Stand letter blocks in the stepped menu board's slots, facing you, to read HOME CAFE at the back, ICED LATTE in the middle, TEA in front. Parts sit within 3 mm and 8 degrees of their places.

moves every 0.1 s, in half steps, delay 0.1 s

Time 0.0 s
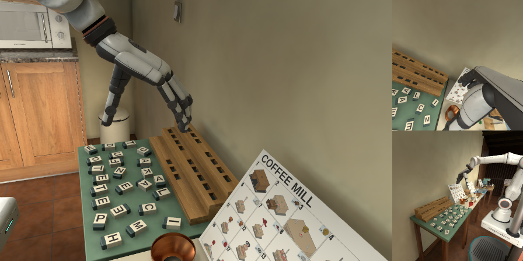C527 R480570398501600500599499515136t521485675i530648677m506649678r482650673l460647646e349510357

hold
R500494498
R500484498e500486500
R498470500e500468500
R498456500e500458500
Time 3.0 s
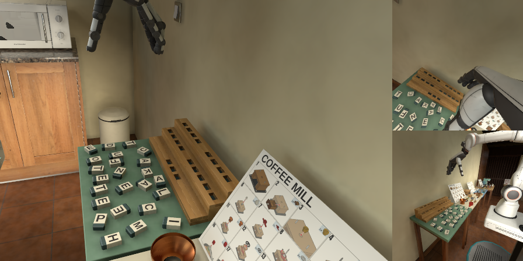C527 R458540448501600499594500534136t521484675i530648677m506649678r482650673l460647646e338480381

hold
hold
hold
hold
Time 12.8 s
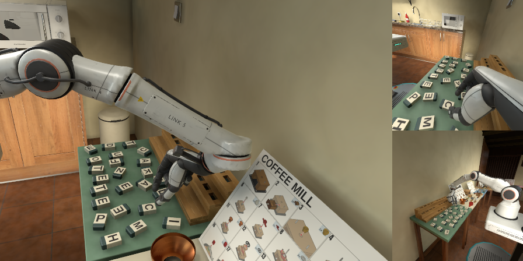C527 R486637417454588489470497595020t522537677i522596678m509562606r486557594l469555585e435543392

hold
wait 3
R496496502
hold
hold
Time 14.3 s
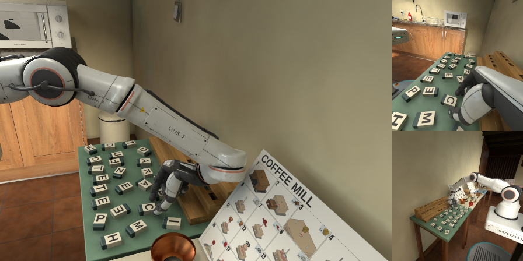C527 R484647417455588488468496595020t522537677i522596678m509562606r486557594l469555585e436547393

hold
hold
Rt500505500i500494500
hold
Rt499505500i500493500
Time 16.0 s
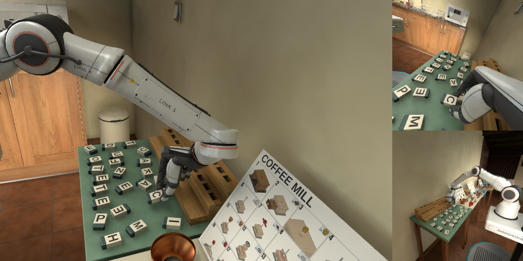C527 R490637424477597496467496594012t521541677i522589679m509562595r486558585l469558576e429528394

R549422572524498439500t501509498i501492498m500501497r500501497l500501498
R553428574524500439500t501510498i501491498m500501497r500501497l500501498
R555436576524500439500i501490497m500501497r500502498
R551446572524498439500r499502498
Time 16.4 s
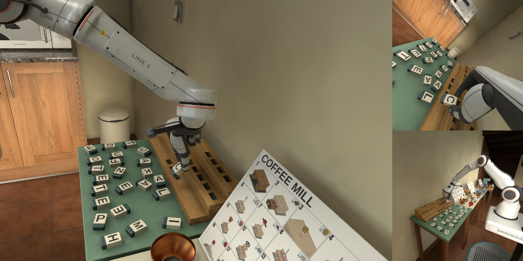C527 R504620440523597512464496593013t522542677i522589678m509564591r486559581l469559574e416509396

R546460566524498441500i502489497l500500499
R536476551524498445500t501511497
R526492541522498449500
R519504527518498455500
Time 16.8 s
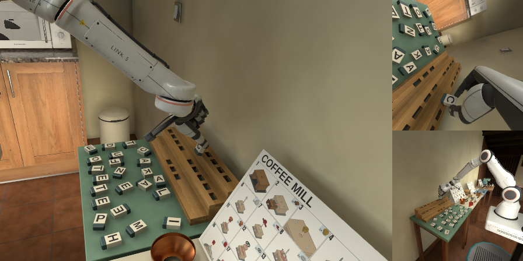C527 R516610455560575527461498592013t522542677i522588678m509564589r485561580l468559572e409502399

R511514514516500461500
R506516506513500470500
R500514502511500478500
R498510500507498486500t501508498i501491498
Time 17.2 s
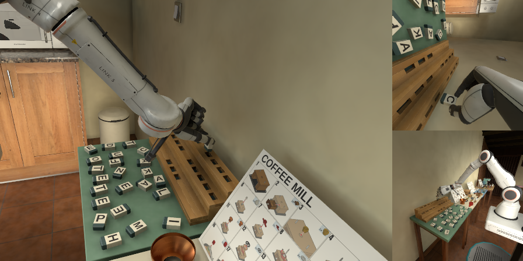C527 R520611460578552534461499592013t522542676i522588678m509564589r485561579l468559572e411504399

Rt501509498i501490497
R500500498t501507498i501493498
Rt501505499i501495499m500499502r500500501l501499501
Rm500499503r500499503l502499502
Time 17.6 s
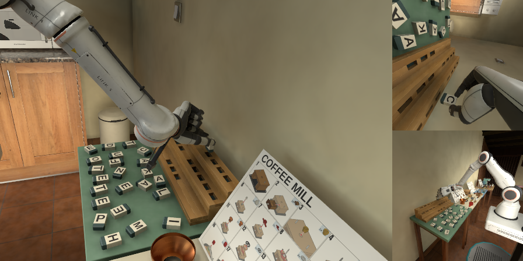C527 R520612460581546536460499592013t522542677i522588678m509564589r485561579l468559572e412505399

R498504500i500495499m500499504l502499503
R496514500r500499503
R496518500
R498518500
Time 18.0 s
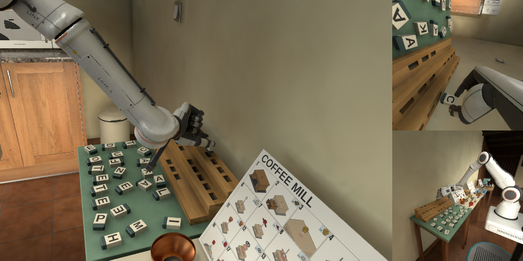C527 R520614460581546536460499592013t522542677i522589679m509563593r486559583l470558575e413506399

R498516500
R498514500t500505499m500500502r500500501l500499501
R498510498
hold
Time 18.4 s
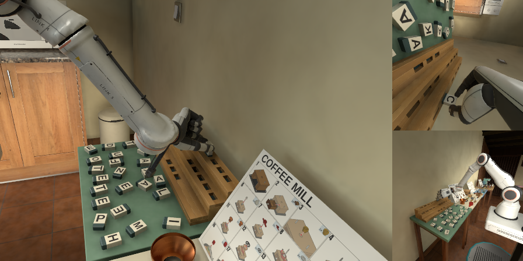C527 R520618460581546536460499592013t522542677i522589679m510563594r486559584l470558576e415508399

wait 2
R498498500
Rt500504499i500496499
Rt500501500i500499500
R498500498t500499500i500501500
Rt500498500i500501500
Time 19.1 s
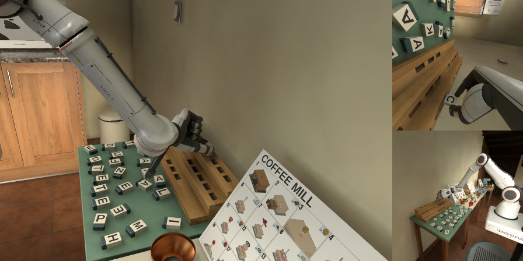C527 R520619460581546536460499592014t522541677i521590679m510563595r486559584l469557577e415508399

Rt500498500i500502500
R498498496t500498500i499502500
R496496492t500496500i499506500m500500501r500500501l500500501
R486492487t500498500i500505499m500498505r500498504l500500502
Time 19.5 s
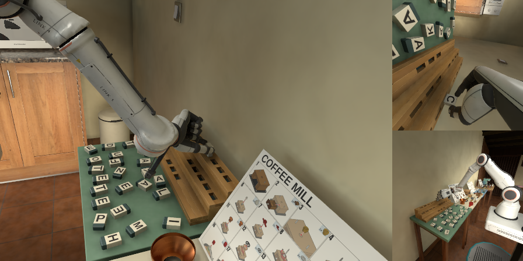C527 R520619460581546536460499592017t522539677i521592679m510563595r486559584l469557577e415508399

R475490485i500503499m500498506r500498507l500500504
R465490477496500506500m499498505r500499507l500501504
R461490465491498516500m499500503r500500503l501500502
R456492448487498528500m499500503r500500503l501500502
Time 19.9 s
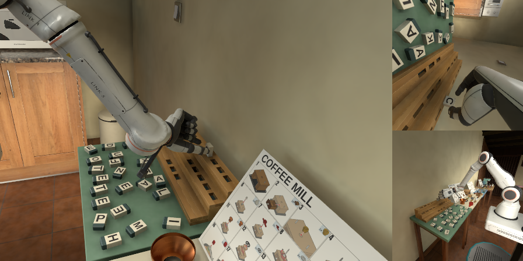C527 R514617456580549535460500592020t522537677i521596678m509560601r486557592l469557581e412505398

R450496434482498539500m500501503
R445502418478498547500l500499502
R441510408476500551500m500501502
R438516400476500551500l500499501
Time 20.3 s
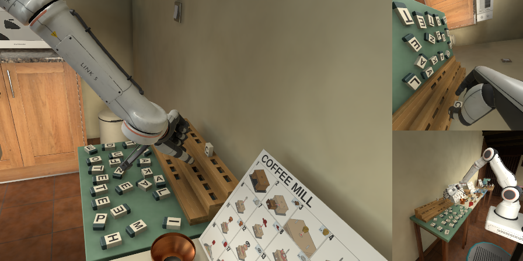C527 R502619440561574529458499591020t522537677i521597678m509561604r486557594l469557583e405499393

R438520402476498549500l501499501
R440524400476498549500m500501501
R440528400476498549500l501500501
R442530400476500551500
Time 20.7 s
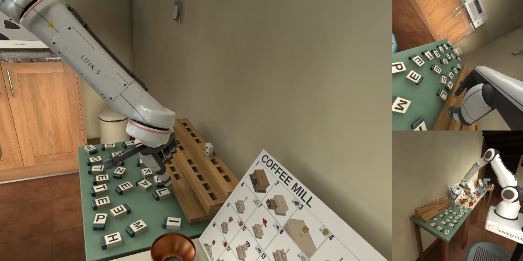C527 R487625418531594516457498590020t522537677i521597678m509561605r486557594l470555584e405498387

R444532402474500553500
R446538402472498559500
R451540410470496561500
R466536435472496557500
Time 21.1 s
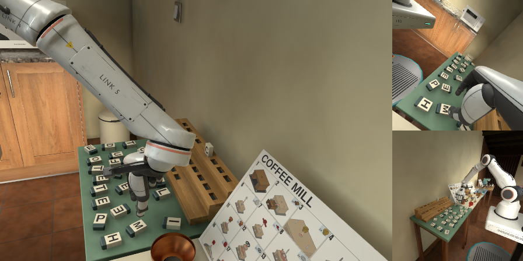C527 R473633397491600500457497590021t522537677i521597678m509562605r486557594l470556584e414507382

R480530457474498549500
R491520480481498535500
R496512494485498523500
R498506498
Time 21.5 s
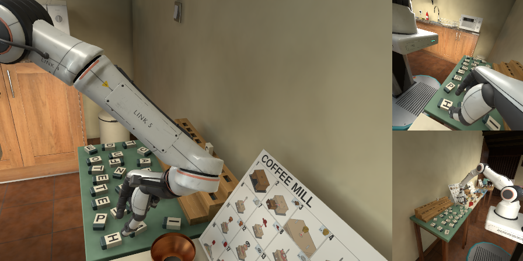C527 R467637388460591485457496590021t522537677i521597678m509562605r486557594l470556584e426524381

hold
R498498500500500500500
hold
hold
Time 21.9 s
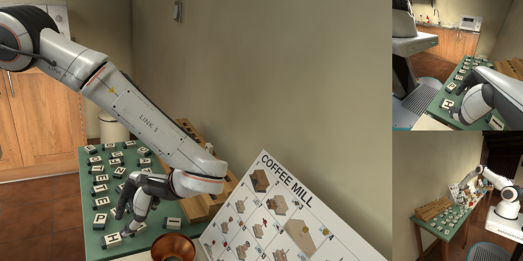C527 R467638388457589483457497590021t522537677i521597678m509562605r486557594l470556584e428527382

R490516498
R486532495
R488538496
R494534500
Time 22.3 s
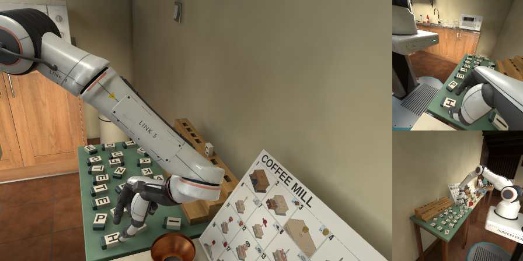C527 R466643387457589483457497590021t522537677i521597678m509562605r486557594l470556584e429528381

R498524500
R498516500
R500506500
hold
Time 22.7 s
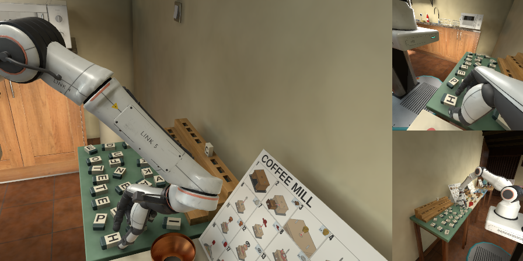C527 R465648387457589483457497590021t522537677i521597678m509562605r486557594l470556584e430532381

Rt499500500
hold
Rt499503500i500498500
Rt499505500i500495500
hold
Rt500505500i500495500
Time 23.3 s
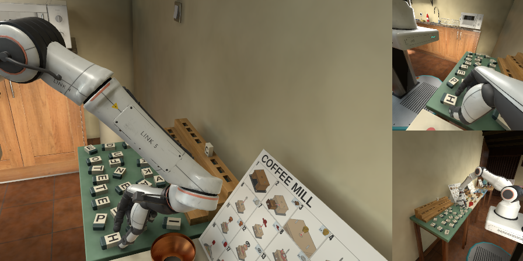C527 R466648387457589483457497590016t521540677i522594678m509562606r486557594l470556584e430532381

Rt500504500i500495500
Rt500504500i500495500
Rt500503499i500497499m500500499r500500499
Rt500506498i501494498m500500497r500501497l500500498
Rt501510497i502491497m500499495r500500496l501500496
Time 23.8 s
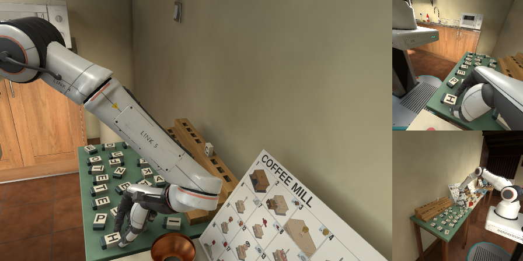C527 R466648387457589483457497590012t521543677i521591679m509562605r486557594l470556584e430532381

Rt501507498i501494498m500500495r500500496
R498496502t500504499i500497499m500500495r500500496l501501496
R500486508m500500495r500500496l500501497
R503472518m500500496r500501496l500501497
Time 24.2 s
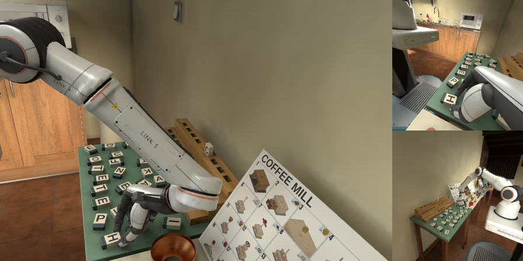C527 R466648387457589483457497590012t522543676i522590678m509562600r486557589l470556580e430532381

R509462538m500500497l500501498
R512458562
R517454587502500492500r499502499
R522450605507500484500t500505499i500495499m500500499r499502498l500500499
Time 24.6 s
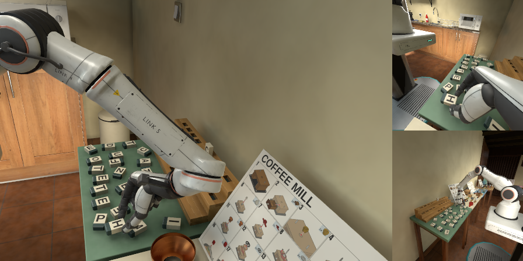C527 R468641396458589483457497590012t521543676i522591678m509562595r486558585l470558577e429528385

R522450613513500476500t501506499m500501498l500500498
R522456615517502469500t501507498i501493498m500501497r500501497l500501497
R522458613517504467500t501508498i501492498m500501496r500501497
R522460615517502465500t500509498i501491498r500501497l500501498
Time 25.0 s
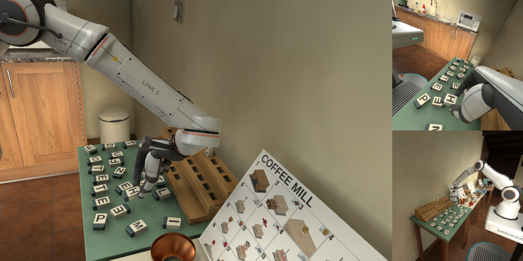C527 R474631420473596489456498590012t522544676i521591678m510563593r486560583l469558575e423517395

R522464615519502465500m500501497
R522466613519502465500r500501498l501501499
R522468613517502465500t501509498
R522470615517502465500
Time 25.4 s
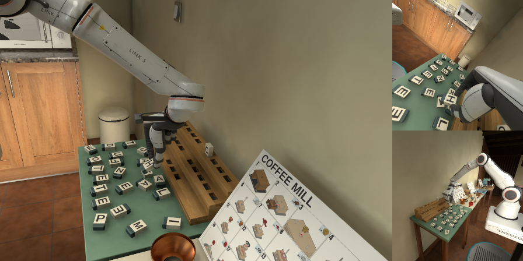C527 R481624446499600501457499590012t521544676i521590678m510564590r486561580l469559573e414507402

R522472615519502465500
R522474617519502463500
R522476613520502461500
R522476615520502461500
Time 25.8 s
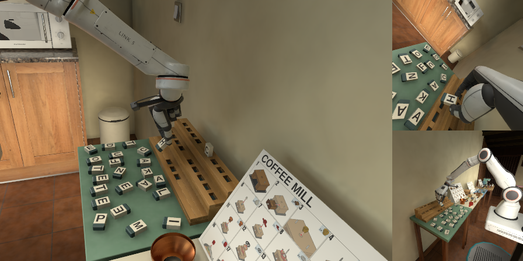C527 R487618472524596512458499591012t521544676i521590678m510564589r486561580l469560573e406502409

R522480613522502459500
R520484611522500455500
R516488595522500457500
R513492577520502459500
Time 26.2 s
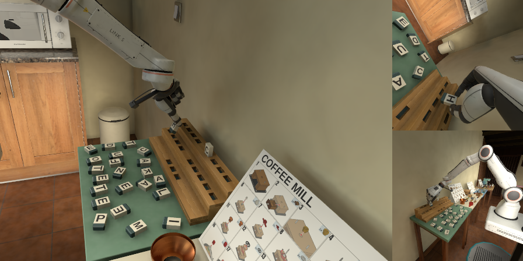C527 R494613498551583524458499591012t521544676i521590678m510564589r486561580l469560573e402500416

R510498556519502463500
R506502542517500465500
R505506524515500469500
R502508512513500472500
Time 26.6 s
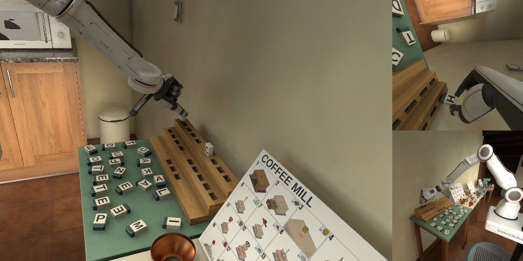C527 R497611513571562532459499591012t521544676i521590678m510564589r486561580l469560573e400502422

R500506506511500476500
R500504500509500482500
R500504496
Rt500507498i501492498
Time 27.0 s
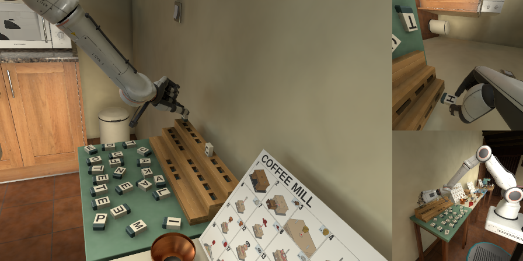C527 R498612515580547536459499591012t521544676i521590678m510564589r486561580l469560573e402504424

R500498498t500504499i501496499
Rt500503499m499499502r500499501l501499502
Rm499499504r500499503l501498503
Ri500496499
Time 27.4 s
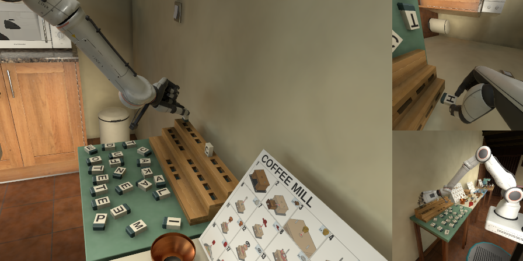C527 R499612515581546537459499591013t521543676i522591678m509564590r486561580l469560573e402504424

R498496496m500499503r500499502
R500496494
hold
hold
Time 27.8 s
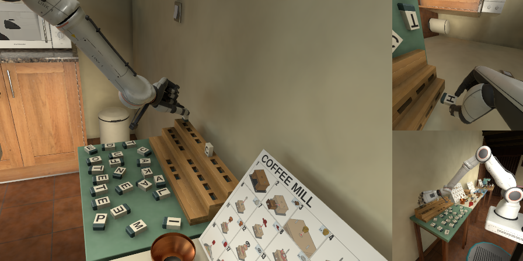C527 R499612515581546537459499591012t521543676i522591678m509562593r486559583l470558575e402504424

hold
R498508498502502500500
R500518498504502502500
R500522498t501504499m500501501r500500501l500500501
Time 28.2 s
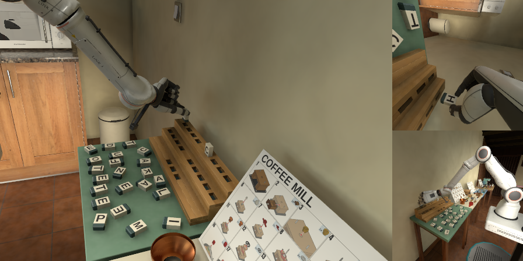C527 R499613515581546536460498592012t521543676i522591678m509562593r486559583l470558575e402504424

R500518498
R500514498
R500510498m500500501
R498506496
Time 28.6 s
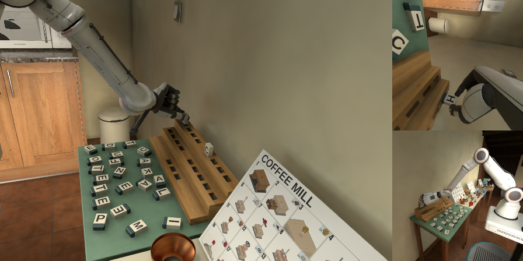C527 R499617515581546537460497592012t522543676i522591678m509563594r486559584l469558576e405507425

R498502498
hold
hold
Rt500502499i500497499
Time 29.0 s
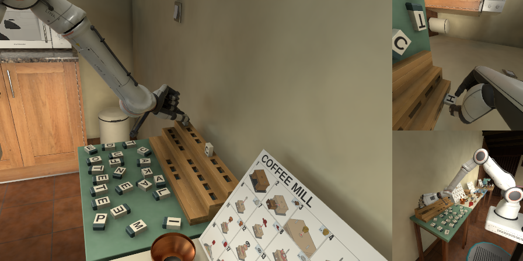C527 R499619515581546537460497592012t522543676i522591678m509562594r486559584l469558576e405508426

R498498496t500501500i500499500
R500500496t500499500i500501500
R500498496t500499500i500501500
R498498494t500498500i500502500
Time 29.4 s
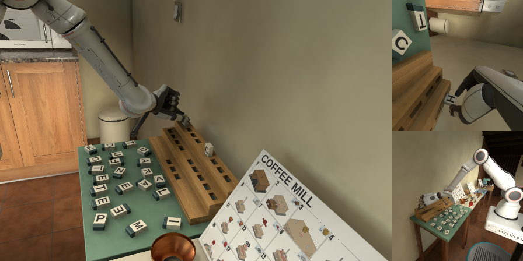C527 R499619515581546537460497592014t522542676i522592678m509562595r486559584l469558576e405508426

R494496490t500497500i500503500
R486494487
R475490485500500502500
R463488481496500508500t500498500m500500503r500500503l500499502
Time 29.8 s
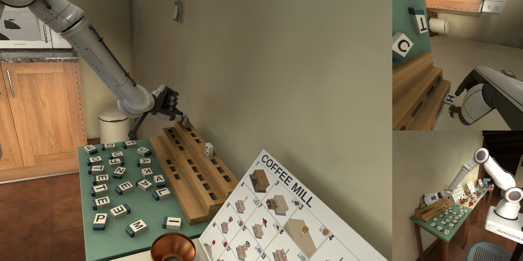C527 R497618513580547537460497592018t521539676i522595678m509562595r486559584l469558576e405507425

R455486476491498514500l501498505
R447492472487496526500m500500503l501498506
R439496468483496535500m500500503r500500503l501499505
R437502464480498539500m500500503
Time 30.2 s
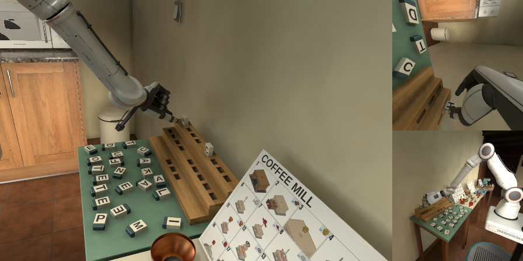C527 R486617508572560535458498591020t521538676i522596678m509562598r486559588l470555582e398500421

R433506459478498541500m500500503r499500503l500500502
R428510457478498543500m499500503r499500503
R424514453476498545500m499500503
R416522449476496547500m500500503r500499502
